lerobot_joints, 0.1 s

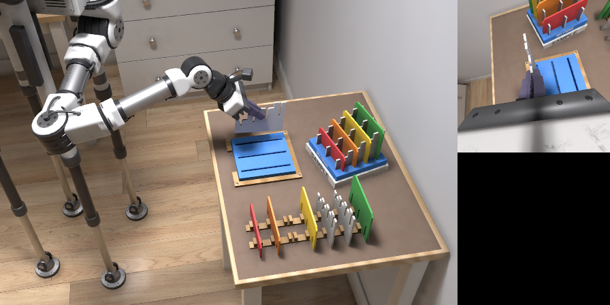R joints 96 81 -83 131 -106 59 20, 697 -141 917, 67 21 -71, 30 -96 0, 3. Torso joints 580. Base. Camera 813 -1211 1881, -13 68 -72, 99 16 -3
{"j1.pos": 96.4, "j2.pos": 80.7, "j3.pos": -82.9, "j4.pos": 131.4, "j5.pos": -106.0, "j6.pos": 58.8, "j7.pos": 19.7, "grip.pos": 3, "t1.pos": 579.9, "forward.pos": 0.0, "left.pos": 0.0, "turn_left.pos": 0.0}

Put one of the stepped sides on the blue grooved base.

{"j1.pos": 97.1, "j2.pos": 89.1, "j3.pos": -85.9, "j4.pos": 131.4, "j5.pos": -102.9, "j6.pos": 51.2, "j7.pos": 22.1, "grip.pos": 0, "t1.pos": 573.9, "forward.pos": 0.0, "left.pos": -0.1, "turn_left.pos": 0.0}
